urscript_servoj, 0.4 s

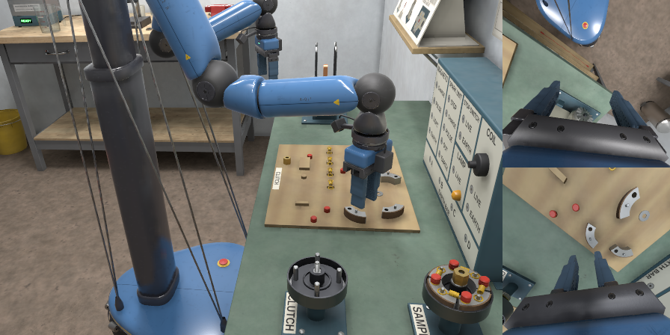R joints 13 17 81 0 -98 26, 527 -319 85, -1 0 -100, 63 78 -1, 32. L joints 21 -25 136 0 -112 5, 259 284 154, 0 0 -100, -44 90 0, 94. Torso joints 776. Base. Camera 438 -1113 593, -15 86 -48, 99 15 -5
servoj([0.2254, 0.2947, 1.4075, -0.0023, -1.7099, 0.4553]) # right
rq_move(169) # right
servoj([0.3618, -0.4316, 2.3803, -0.0035, -1.9471, 0.0945]) # left
rq_move(0) # left
set_torso([0.776])
set_base([0.000, 0.000, 0.0000])

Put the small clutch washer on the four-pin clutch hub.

servoj([0.0230, 0.3581, 1.2932, 0.0040, -1.6544, 0.6326]) # right
set_base([0.000, 0.000, -0.0002])
